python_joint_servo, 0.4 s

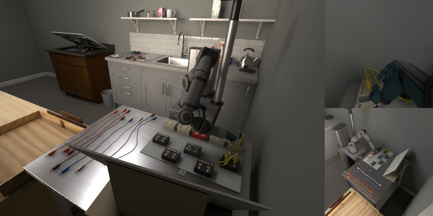R joints -40 37 -30 107 90 86 -83, 372 289 172, -62 50 -60, 49 85 20, 11, tips 15 22 91, 14 56 92, 5 36 62. Torso joints 548. Base. Camera 1004 282 621, -78 -40 -49, -47 88 1
arm.servo_j([-0.705, 0.651, -0.527, 1.860, 1.574, 1.494, -1.447])
arm.gripper.move(0.011)
arm.move_thumb(0.015, 0.022, 0.091)
arm.move_index(0.014, 0.056, 0.092)
arm.move_middle(0.005, 0.036, 0.062)
torso.move(0.548)
base.move(0.000, 0.000, 0.000)

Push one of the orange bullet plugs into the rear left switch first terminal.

arm.servo_j([-0.703, 0.647, -0.529, 1.866, 1.572, 1.498, -1.451])
arm.gripper.move(0.012)
arm.move_index(0.014, 0.057, 0.092)
arm.move_middle(0.005, 0.037, 0.062)
base.move(-0.012, -0.018, 0.000)
